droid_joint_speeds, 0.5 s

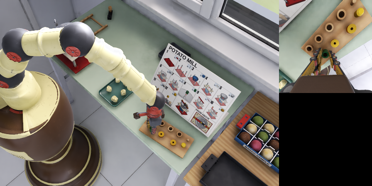R joints 80 34 29 82 1 35 -21, 143 -605 37, 0 1 -100, -86 -52 -1, 24. Torso joints 183. Base. Camera -400 -725 1254, 50 17 -85, 33 -94 0

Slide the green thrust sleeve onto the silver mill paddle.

[0.00, -0.05, -0.01, 0.02, 0.00, 0.04, 0.00, 0.88, 0.000, 0.000, 0.000, 0.000]
